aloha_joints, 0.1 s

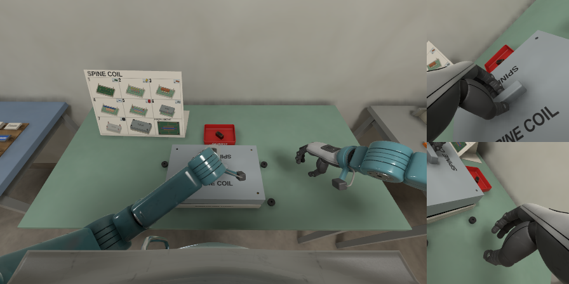R joints 43 80 -73 125 37 -39 45, 375 -308 162, 0 0 -100, 94 34 0, 36, tips 15 21 124, 24 72 125, 6 72 126. L joints 21 4 -54 105 -12 -90 53, 396 -3 123, 0 -1 -100, -100 0 0, 12, tips 15 -33 124, 23 -60 126, 6 -61 125. Torso joints 459. Base. Head 0 53. Camera 102 0 667, 60 0 -80, 0 -100 0
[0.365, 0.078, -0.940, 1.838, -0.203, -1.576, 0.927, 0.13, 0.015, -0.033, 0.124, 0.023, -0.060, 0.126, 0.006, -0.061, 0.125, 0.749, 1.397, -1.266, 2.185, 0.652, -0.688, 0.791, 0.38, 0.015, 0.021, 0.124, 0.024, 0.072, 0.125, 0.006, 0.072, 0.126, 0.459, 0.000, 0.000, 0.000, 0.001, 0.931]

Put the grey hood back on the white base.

[0.363, 0.078, -0.941, 1.836, -0.205, -1.572, 0.928, 0.00, 0.018, -0.058, 0.114, 0.021, -0.046, 0.120, 0.005, -0.050, 0.120, 0.748, 1.398, -1.266, 2.185, 0.650, -0.687, 0.792, 0.38, 0.015, 0.021, 0.124, 0.024, 0.072, 0.125, 0.006, 0.072, 0.126, 0.459, 0.000, 0.000, 0.000, 0.000, 0.932]
